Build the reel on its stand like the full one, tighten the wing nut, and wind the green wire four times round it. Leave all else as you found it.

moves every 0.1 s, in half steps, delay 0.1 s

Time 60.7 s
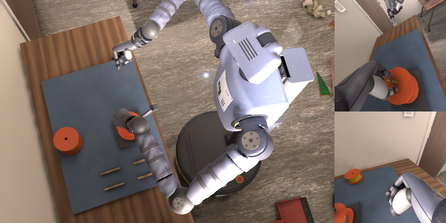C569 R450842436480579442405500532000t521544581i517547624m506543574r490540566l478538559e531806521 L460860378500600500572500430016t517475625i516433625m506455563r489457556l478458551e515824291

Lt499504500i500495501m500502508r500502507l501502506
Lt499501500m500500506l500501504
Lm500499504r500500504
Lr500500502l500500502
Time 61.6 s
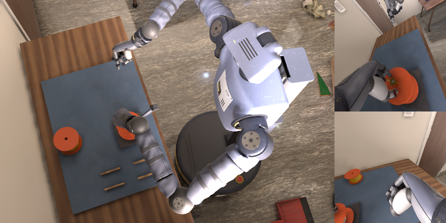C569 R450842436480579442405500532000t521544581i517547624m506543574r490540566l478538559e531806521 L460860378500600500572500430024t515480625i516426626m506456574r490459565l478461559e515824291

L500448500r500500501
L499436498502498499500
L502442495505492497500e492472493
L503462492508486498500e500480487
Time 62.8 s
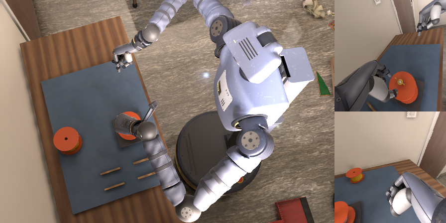C569 R451843430481581445404497529000t521544581i517547624m506543574r490540566l478538559e525814516 L462848372500597525594508468024t515480625i516426626m506456574r490460566l479461559e523827283

R512512403521484512500e428562431 L508516480516468496500
R513510404523484511500e429554424 L509520482516470496500
R513510404521482510500e434550417 L507528483519470497500
R513512404521482510500e439544412 L507540483519470497500
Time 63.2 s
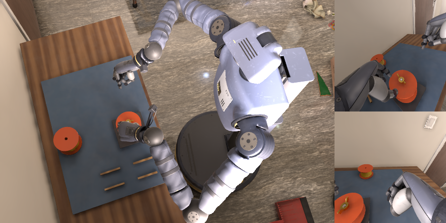C569 R453845409480588457402485515000t521544581i517547624m506543574r490540566l478538559e509827500 L463851369496593538599508492024t515480625i516426626m506456574r490460566l479461559e531833281

R516512405521484510500e443534408 L508552485518470496500
R514512406521484510500e449526407 L508564485518468496500
R513514409521484510500e456518410 L508576485518468496500
R513514418519486511500 L508580485516470496500
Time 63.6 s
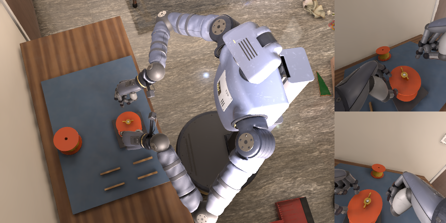C569 R456848388478592468403477499000t521544581i517547624m506543574r490540566l478538559e498833479 L464863366487586549598505517024t515481625i516427626m506456574r490460566l479461559e542842281

R508518436515488508500 L510592484512476492500
R499528453511492504500 L510600493506484486500i496500500
R497530475505496502500 L494534501504490496500
R503526492 L501504502
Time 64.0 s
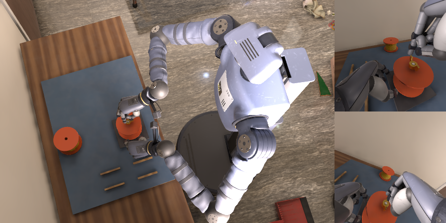C569 R457853375476594477405472489000t521544581i517547624m506543574r490540566l478538559e495836468 L466877363481582554595500532024t515480625i515426626m506456574r490460566l479461559e550849284

R506520499 L505496502500500500500
R503516501
R498510501
L497500499
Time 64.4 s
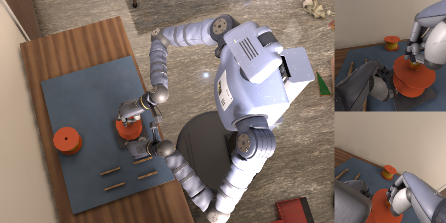C569 R458857375475594477405472488000t521544581i517547624m506543574r490540566l478538559e496837469 L466877363481582554594500533024t515480625i515426625m506456574r490460566l479461559e550849284

R500500500
hold
hold
hold
